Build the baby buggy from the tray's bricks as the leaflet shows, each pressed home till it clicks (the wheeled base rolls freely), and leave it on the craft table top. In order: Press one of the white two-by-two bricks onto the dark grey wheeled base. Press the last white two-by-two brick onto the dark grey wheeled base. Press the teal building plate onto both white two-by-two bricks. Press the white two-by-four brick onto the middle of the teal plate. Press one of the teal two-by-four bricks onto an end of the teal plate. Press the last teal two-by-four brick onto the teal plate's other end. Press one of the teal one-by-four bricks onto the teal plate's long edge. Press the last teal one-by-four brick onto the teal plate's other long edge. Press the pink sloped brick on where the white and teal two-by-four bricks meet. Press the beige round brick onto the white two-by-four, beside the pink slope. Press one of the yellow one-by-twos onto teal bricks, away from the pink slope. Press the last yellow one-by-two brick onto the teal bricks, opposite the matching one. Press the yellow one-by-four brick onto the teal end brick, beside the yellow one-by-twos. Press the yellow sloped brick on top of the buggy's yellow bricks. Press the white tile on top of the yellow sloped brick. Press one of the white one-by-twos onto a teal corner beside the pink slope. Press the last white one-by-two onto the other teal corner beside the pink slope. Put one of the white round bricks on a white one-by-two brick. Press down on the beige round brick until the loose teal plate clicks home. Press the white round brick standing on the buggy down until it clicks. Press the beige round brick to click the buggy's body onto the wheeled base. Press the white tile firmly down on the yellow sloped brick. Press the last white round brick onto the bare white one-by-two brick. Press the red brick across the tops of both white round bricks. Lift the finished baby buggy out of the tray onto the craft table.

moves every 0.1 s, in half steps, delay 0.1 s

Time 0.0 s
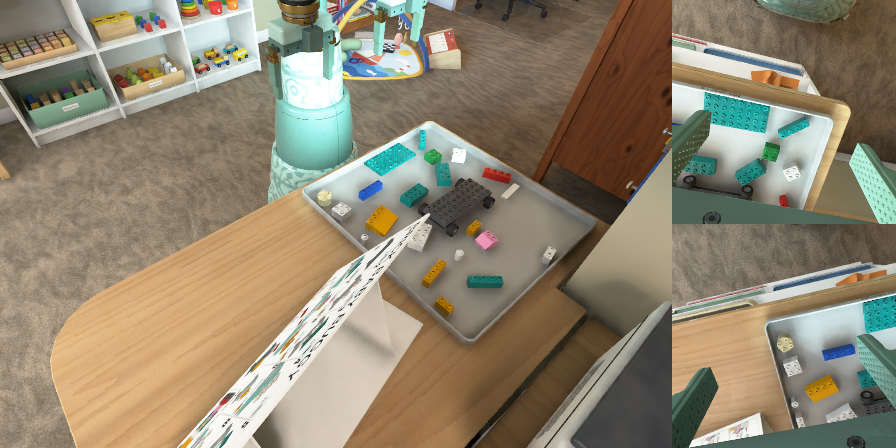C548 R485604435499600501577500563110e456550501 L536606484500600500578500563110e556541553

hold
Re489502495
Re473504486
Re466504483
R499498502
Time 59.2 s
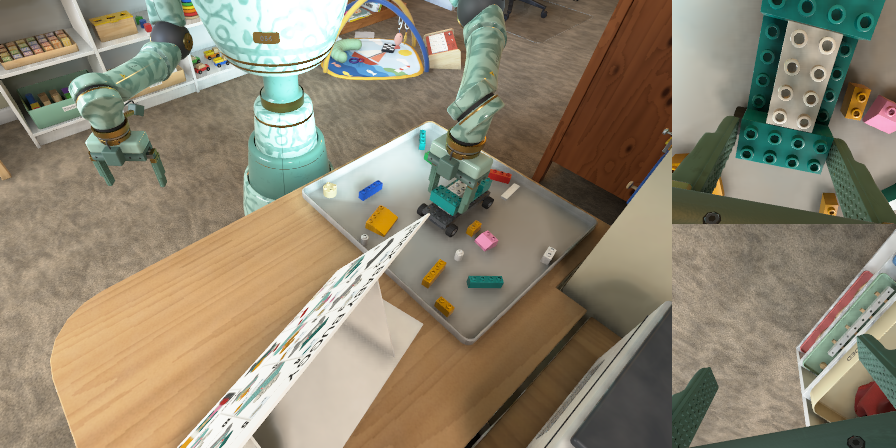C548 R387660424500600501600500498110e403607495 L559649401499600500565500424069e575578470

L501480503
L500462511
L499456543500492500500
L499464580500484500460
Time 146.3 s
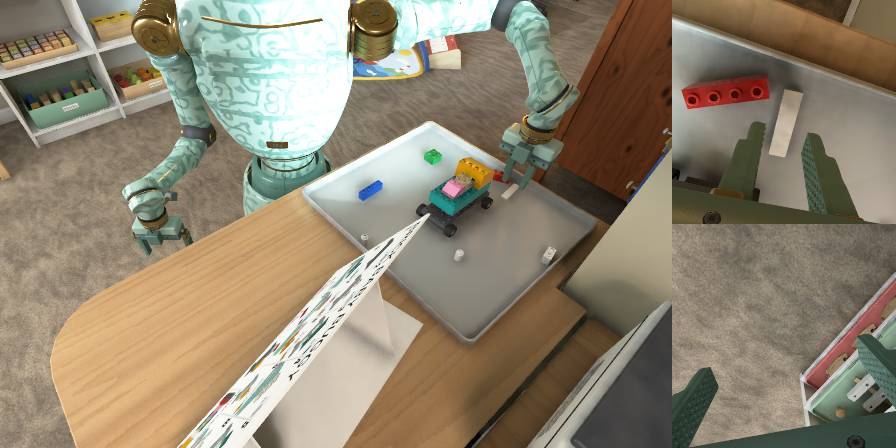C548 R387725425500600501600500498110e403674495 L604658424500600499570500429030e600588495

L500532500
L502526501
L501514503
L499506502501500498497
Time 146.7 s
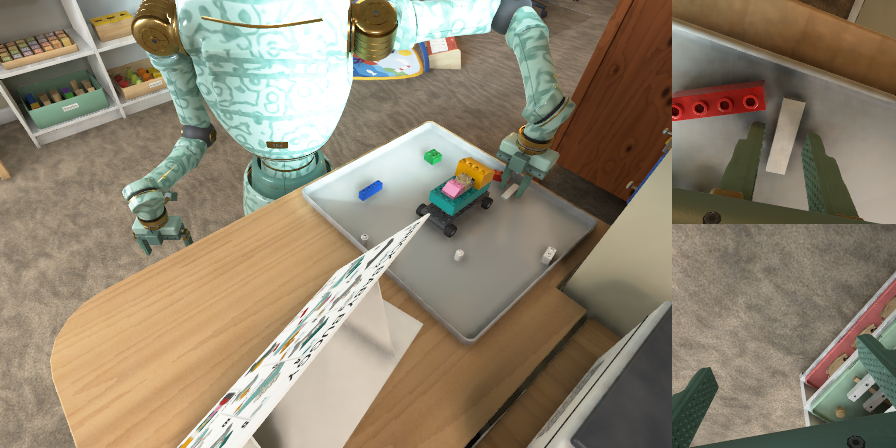C548 R387725425500600501600500498110e403674495 L605665424499600500570501429030e600589493

hold
L500500500500502500497
hold
L500498500500500500497
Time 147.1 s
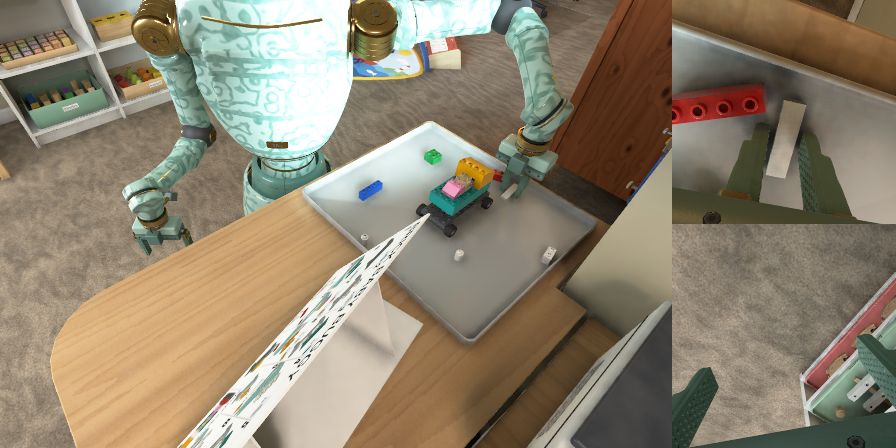C548 R387725425500600501600500498110e403674495 L605665424500600500570500428024e600589493

hold
L500498500500500500497
L500500500
L499500502500500500497
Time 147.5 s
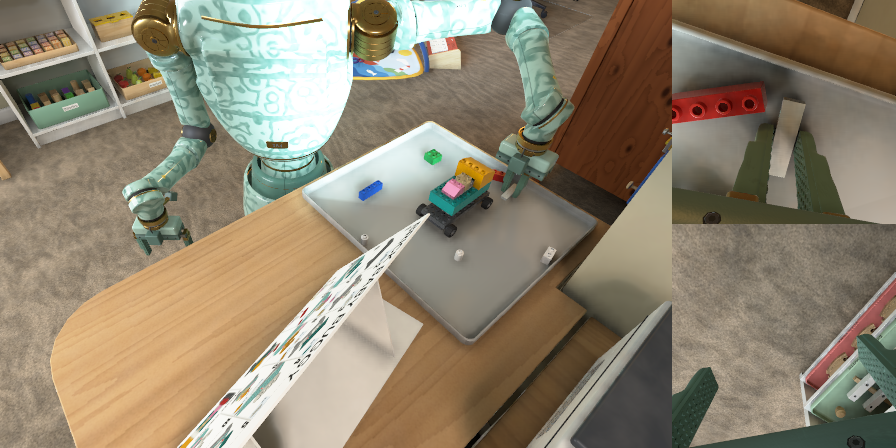C548 R387725425500600501600500498110e403674495 L605665424500600501570500429018e600589493

hold
L499498502500500500497
L500498500
L500496500
L500482500
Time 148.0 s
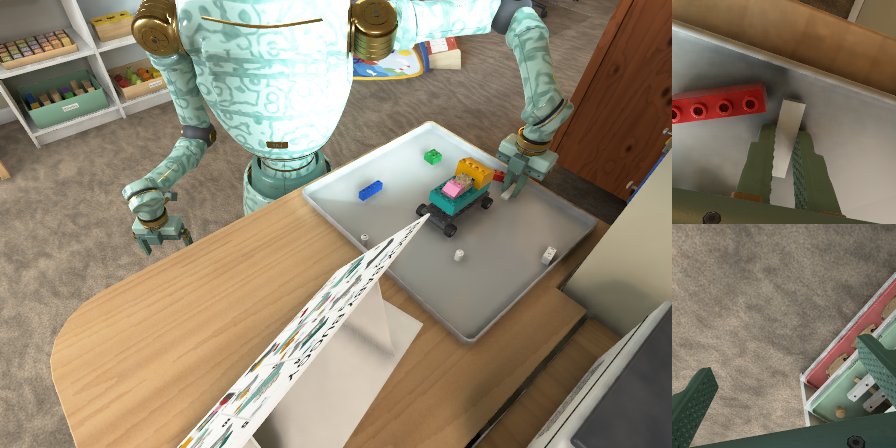C548 R387725425500600501600500498110e403674495 L605665424500600501570501429015e600589493

L498462499500502500500
L490444498500514500500
L481436494500530500500
L475438492500550500500
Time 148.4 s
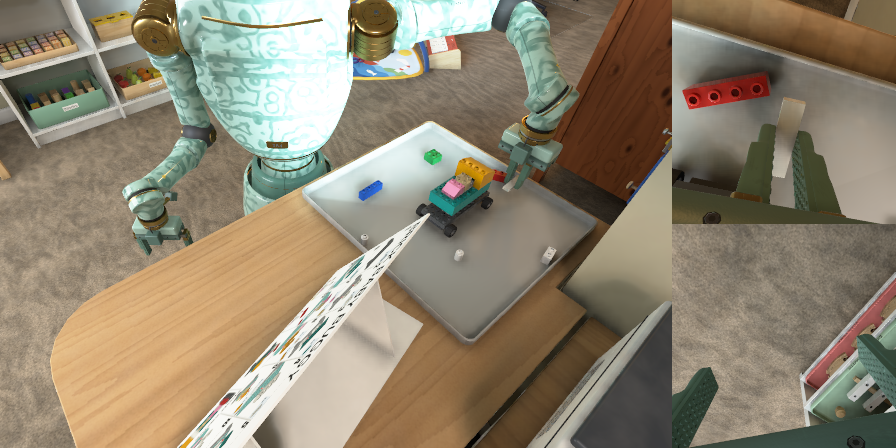C548 R387725425500600501600500498110e403674495 L603656423500600500565500424015e600588494

L472444490500564500500e502508496
L469448491500570500500
L470448489500570500500
L468450489502570501500
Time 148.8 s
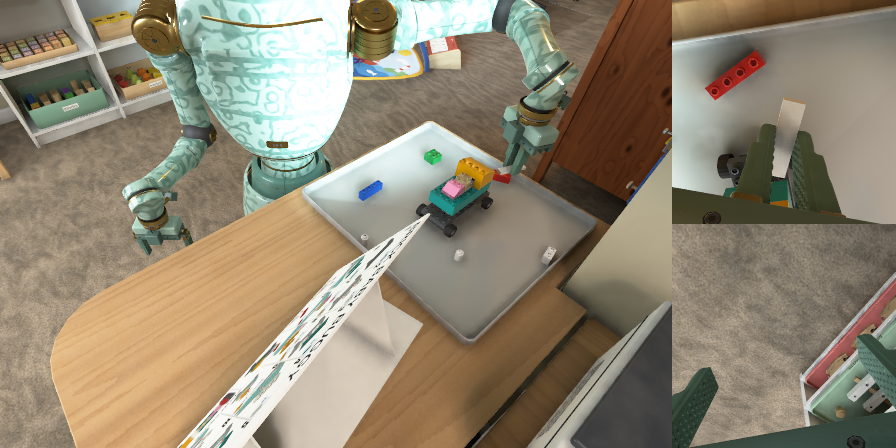C548 R387725425500600501600500498110e403674495 L597644421500600500524500403015e600588494

L466452488502570501500
L460460487500570500500
L452468486500568500500
L447478482500568500500
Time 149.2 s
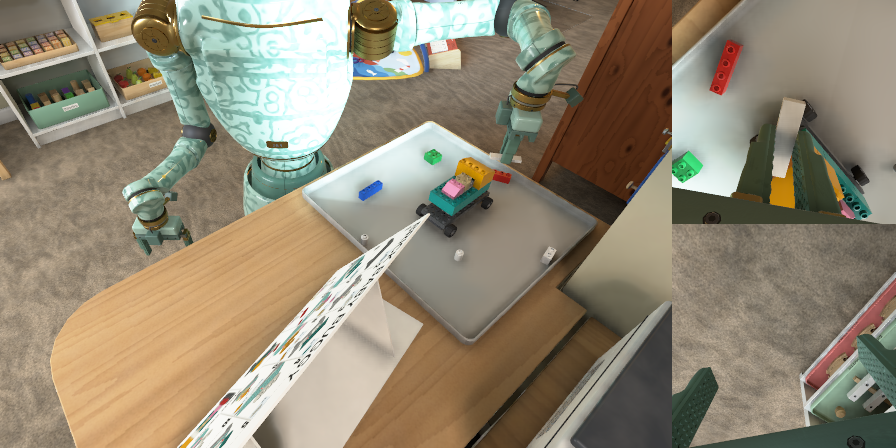C548 R387725425500600501600500498110e404674495 L589635418500600500473500404015e600589490

L445484481500568500500
L443490480500564500500
L445496481502556501500
L459504485501536503500
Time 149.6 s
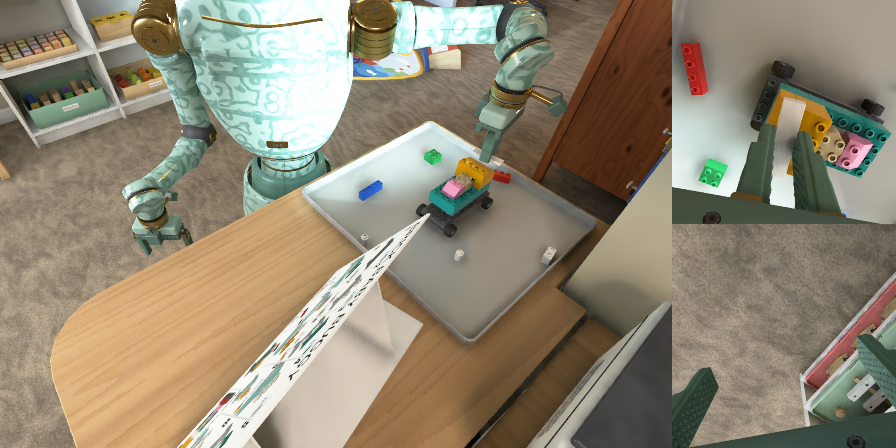C548 R387725425500600501600500498110e404674495 L578632414501600500432501427015e601591483

L471508492499516502500
L486506498
hold
hold
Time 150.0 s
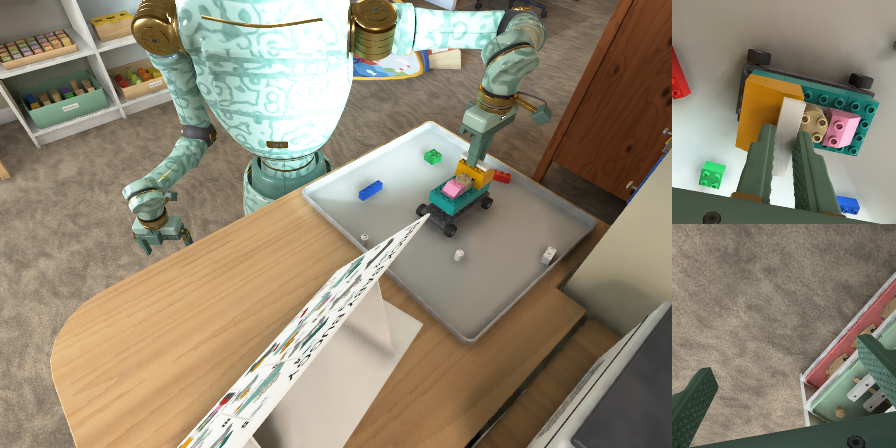C548 R387725425500600501600500498110e404674495 L573633413500600500423500436015e601593478

L500498500
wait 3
L500506500500500500492
L501510498
L500510500498498499500
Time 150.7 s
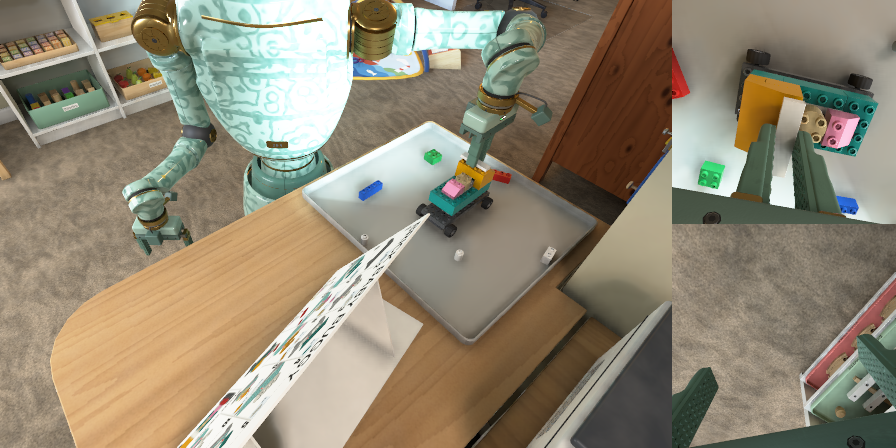C548 R387725425500600501600500498110e403674495 L573634413500600500423500436015e601593478

L499506502
L497504503
L496502505
L498506504
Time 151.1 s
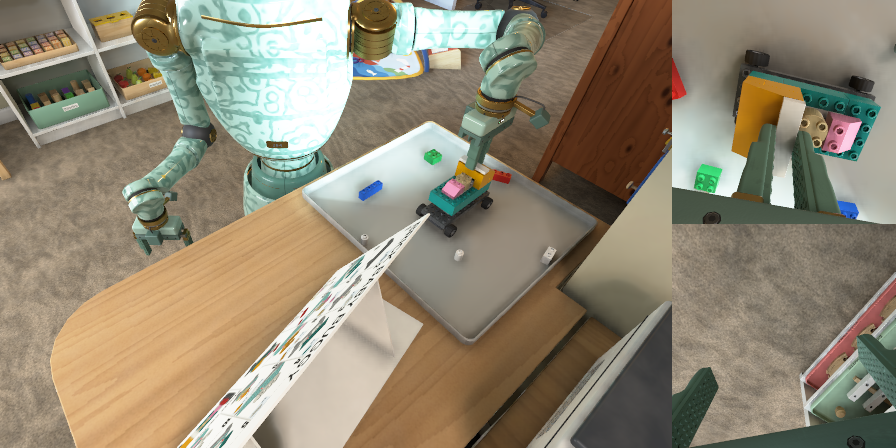C548 R387725425500600501600500498110e404674495 L572635413500600499424500435015e601593478

L499510502
L500514500502500501500
L500516500
L500514500
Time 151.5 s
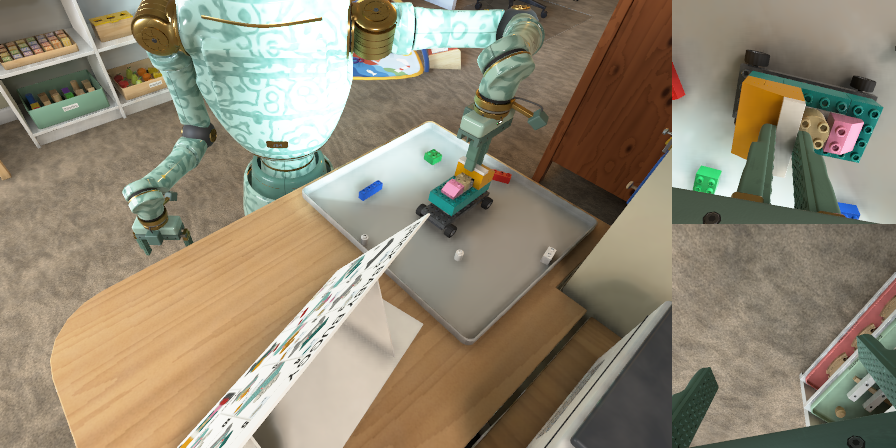C548 R387725425500600501600500498110e404674495 L572636413500600499424500435015e601593479

hold
hold
hold
L502506501
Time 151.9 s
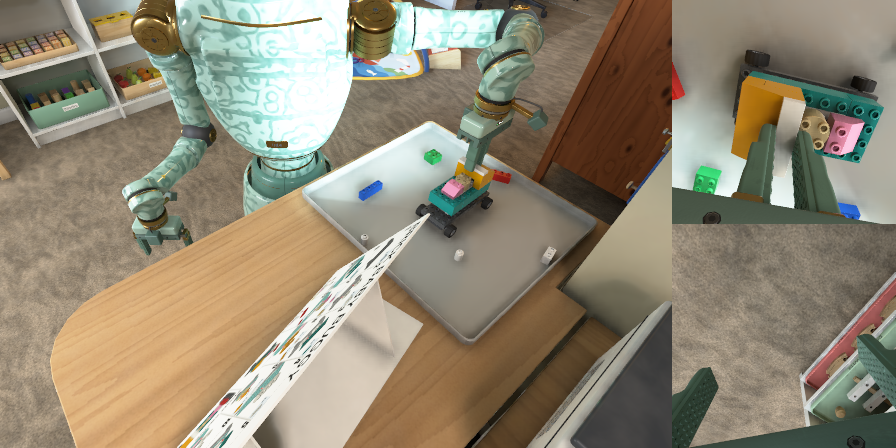C548 R387725425500600501600500498110e404674495 L572636413500600499424500435015e601593478

L502498501502500501510
L500496500500500500506
R500498500
hold
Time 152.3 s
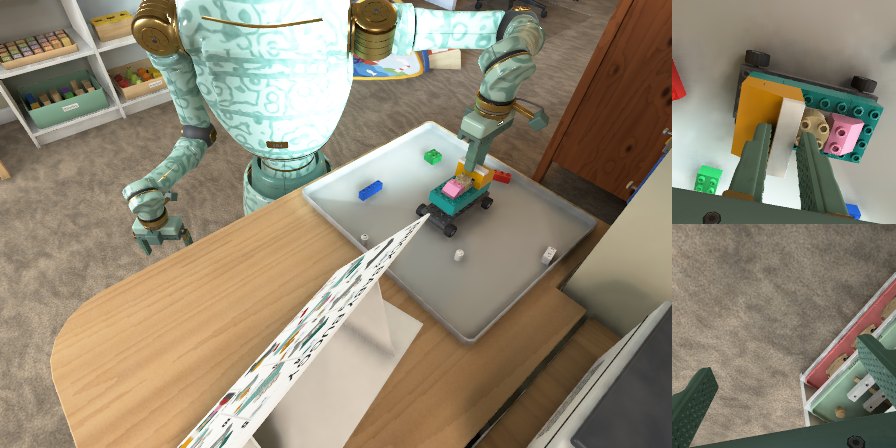C548 R387725425500600501600500498110e403674495 L572636412501600500424500435021e601593478

L500496500
L500480500
L493462495500498500500
L470462479500484500500
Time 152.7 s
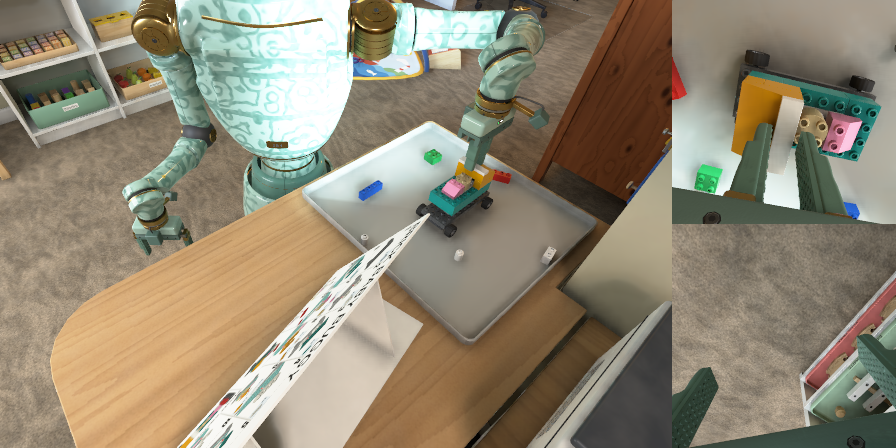C548 R387725425500600501600500498110e403674495 L572633412500600499424500435021e601593477

L446474458500468500526
L434496446500450500500e485518413
L432516445499436502500e477512416
L434530446499428502500
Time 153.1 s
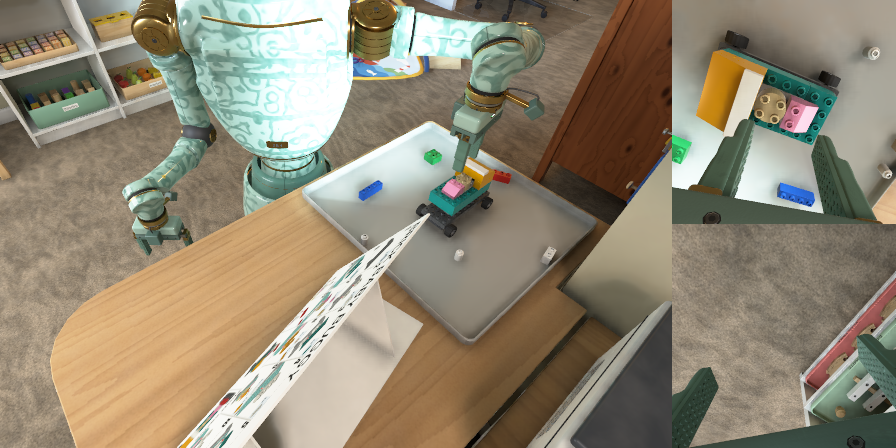C548 R387725424500600501600500498110e403674495 L563629405500600500439500420047e599597464

L435538449499426502500
L435544449500426500500
L435544449499426502500
L437544449499426502500
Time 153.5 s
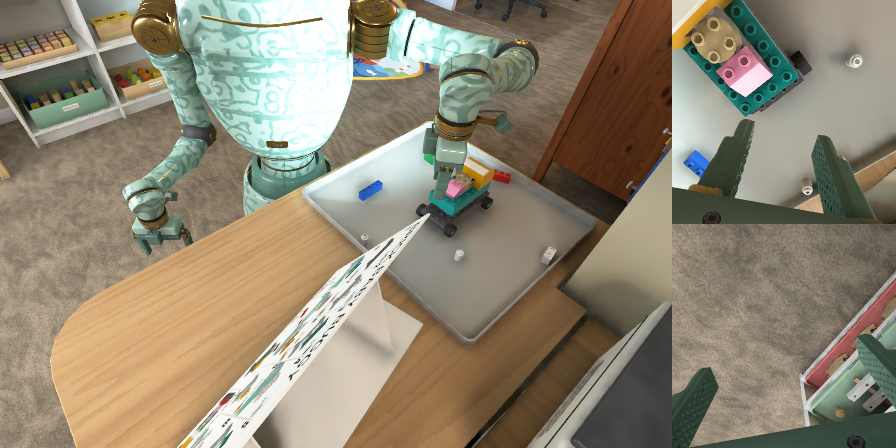C548 R387725425500600501600500498110e404674495 L547638392501600501494501400047e591600445

L437542449497428501500
L435542449497428501500
L437544449499430502500
L445544455499444502500
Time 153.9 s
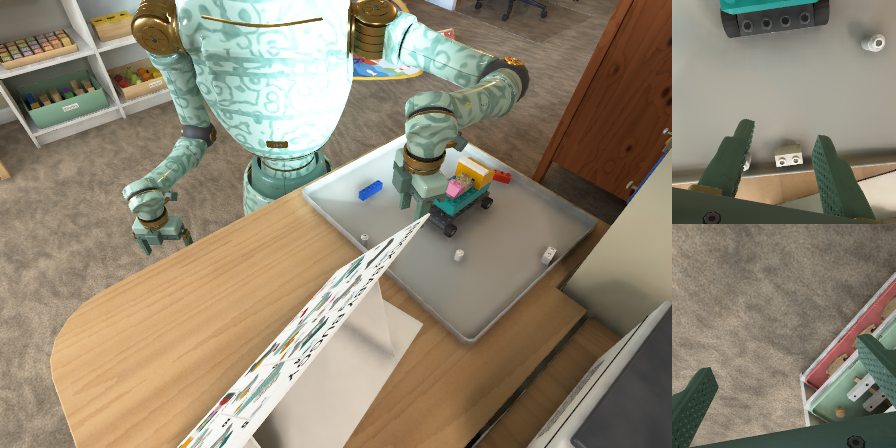C548 R387725425500600501600500498110e404674495 L536646383500600500540500408047e584603436

L455544463497460501500
L472538479497478501500
L487530490
L496520498
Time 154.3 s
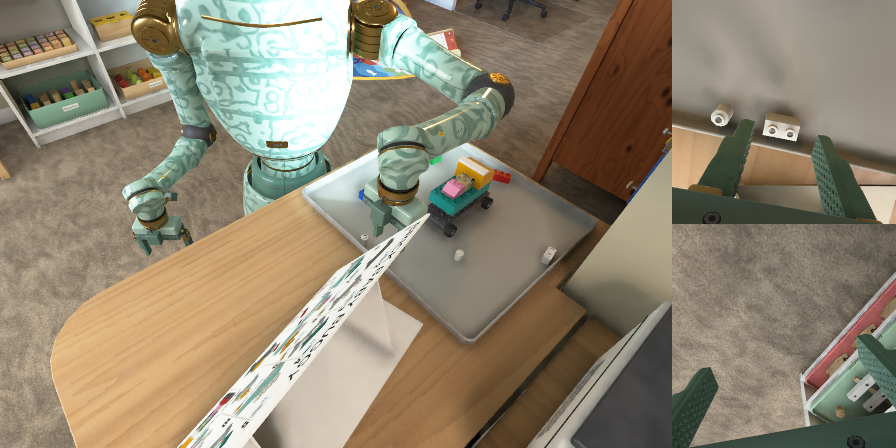C548 R387725425500600501600500498110e404674495 L526655375500600500566500425047e576606427

hold
hold
hold
hold
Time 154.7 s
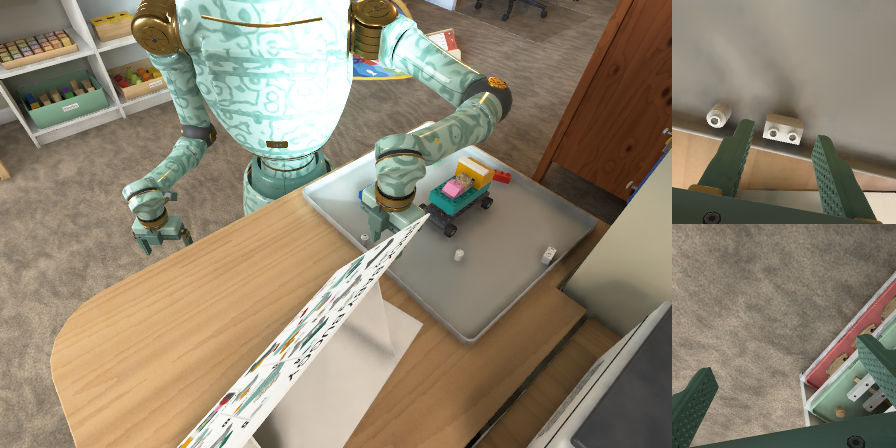C548 R387725425500600501600500498110e404674495 L526657375500600500566500425047e576608427

hold
L502498501
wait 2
L499500502
hold
L499502502
L501514503
L501526503501500498500
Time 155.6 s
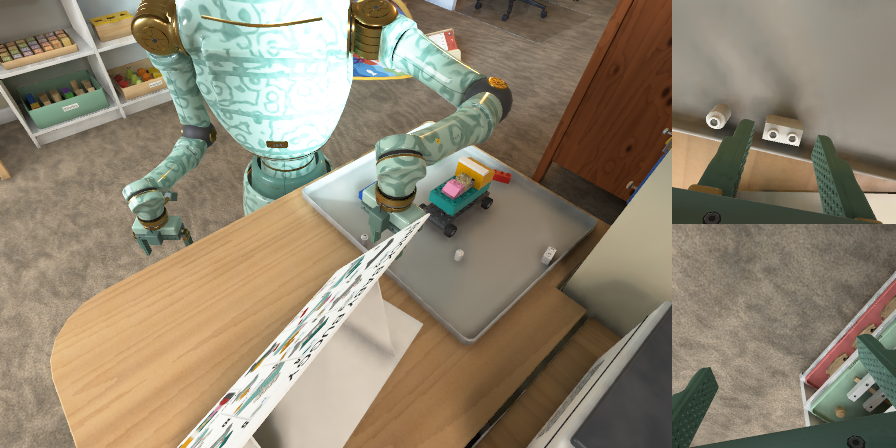C548 R387725425500600501600500498110e404674495 L526658375500600500566500425047e576608428

L500528500
L497524501
L499514502
L499504502500500500473
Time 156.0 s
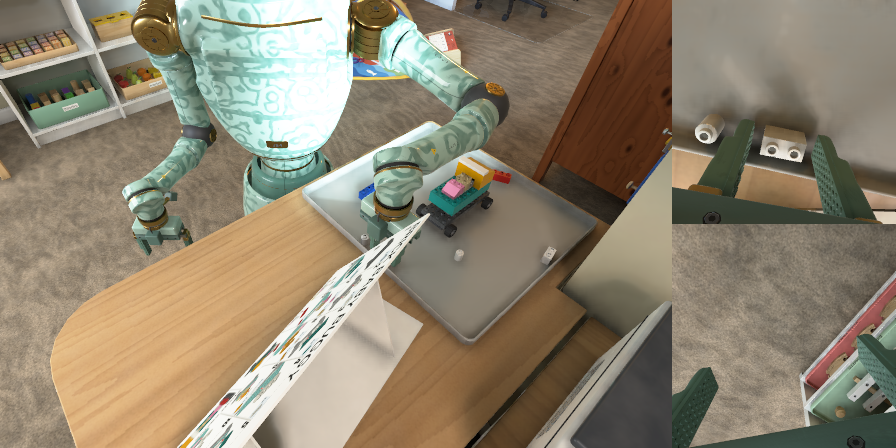C548 R387725425500600501600500498110e404674495 L526664375500600500566500425047e575611428

hold
L500500500
hold
L502496501
L503478503
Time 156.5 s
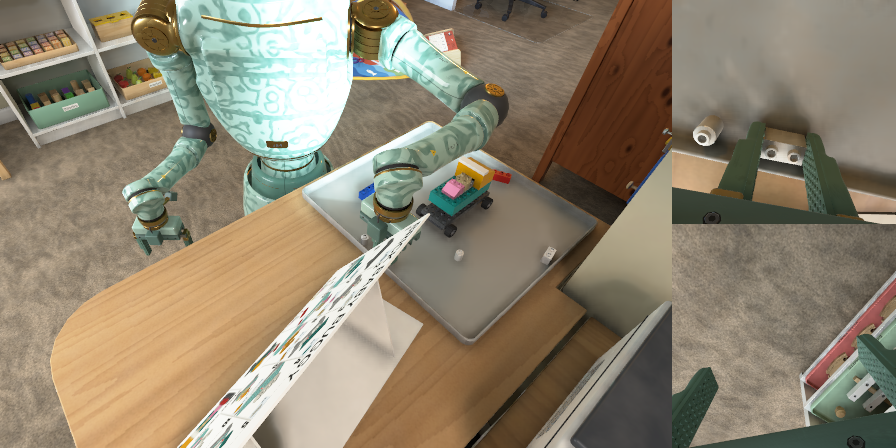C548 R387725425500600501600500498110e404674495 L526664375500600500566500425030e575611428

L510458507500504500500
L524446515500522500500
L542446524500546500500
L550452530500564500500
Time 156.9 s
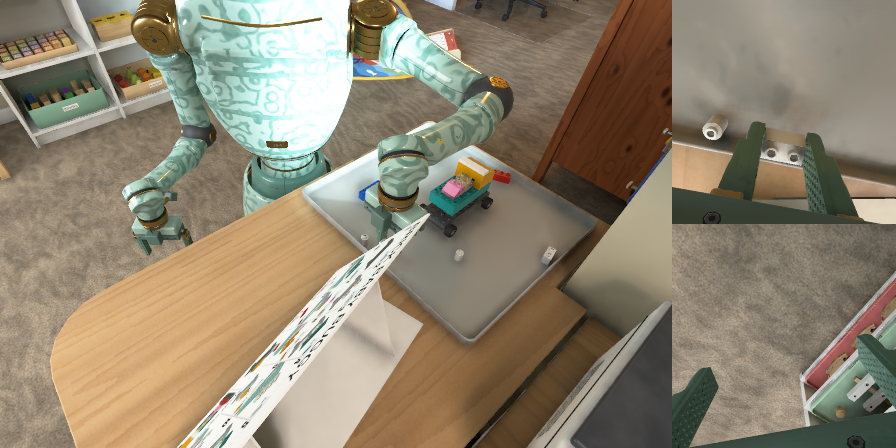C548 R387725425500600501600500498110e404674495 L529655377500600500557500418030e580606431

L554462531502572501500
L554466531503576499500
L556468532501576498500
L556466532501578498500
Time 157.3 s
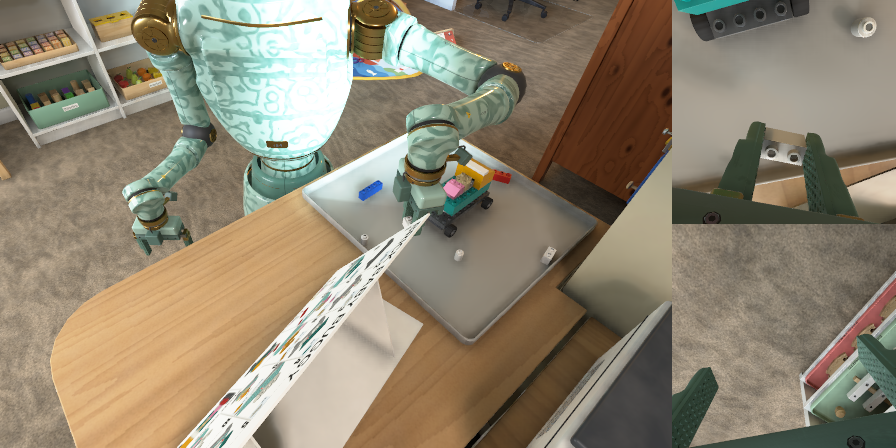C548 R387725425500600501600500498110e404674495 L539648383500600500516500401030e585604438

L557466530502578501500
L555466530502576501500
L554468531500576500500
L556468532501572498500
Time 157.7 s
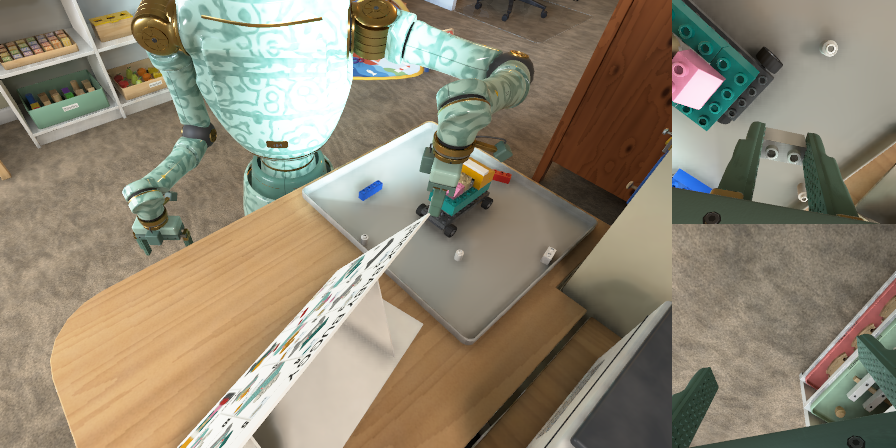C548 R387725425500600501600500498110e404674495 L551641389499600500460500408030e591603447

L555474530501564498500
L542490524500542500500
L528504516500518500500
L514506508
